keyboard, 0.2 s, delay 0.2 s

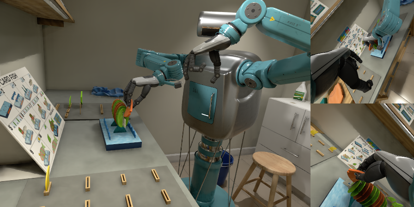R -73 216 724, -38 91 -17, -85 -42 -31, 4, tips 15 37 125, 24 56 126, 6 56 126. L 149 83 617, 0 100 0, 99 0 -14, 44, tips 15 -6 121, 15 -87 122, 6 -44 74. Base. Camera 399, 3 28 96, 100 -9 0

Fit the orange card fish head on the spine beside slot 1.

R> a1 f4 x4
